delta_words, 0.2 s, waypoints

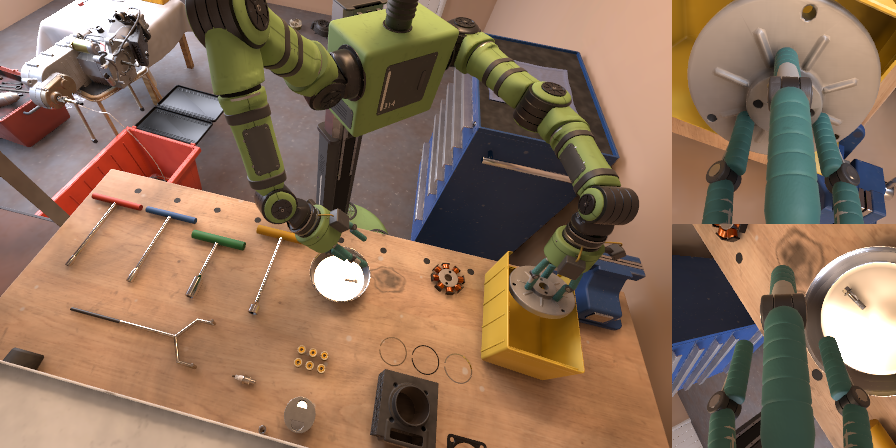R 93 618 337, 71 70 -3, -39 36 -85, 60. L 510 623 275, 5 97 -23, -48 23 85, 51. Camera 760, 7 83 55, 100 -8 0

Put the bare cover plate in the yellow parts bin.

R down 1 tipaway 0 L left 6 down 42 away 4 tipaway 0 close 12
